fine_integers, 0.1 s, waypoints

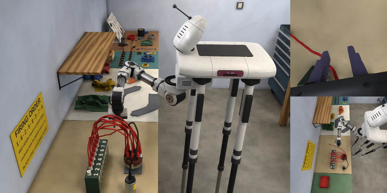R 583 125 150, 4 -18 -98, -99 -14 -2, 35. Base. Camera 344 1630 1202, 4 -87 -49, -100 -5 0
58266,12464,15009,22802,-19830,2322,3529,0,0,0

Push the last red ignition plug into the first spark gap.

68710,9089,12257,26347,-14266,3781,3529,41,-36,-5
